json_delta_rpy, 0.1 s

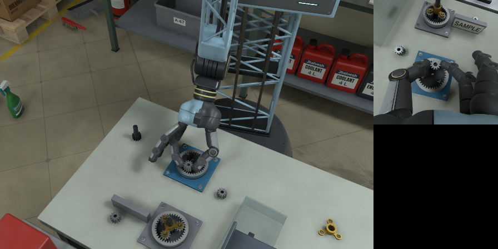R 647 -104 53, 66 -7 -75, -4 -100 6, 21, tips 0 -24 176, 30 94 176, 0 20 178, -30 94 177. Camera 1208 16 903, -62 -14 -77, -23 97 0

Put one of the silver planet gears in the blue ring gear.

{"arm": {"position": {"x": -0.1, "y": 0.0, "z": -2.1}, "grip": 0.04}}
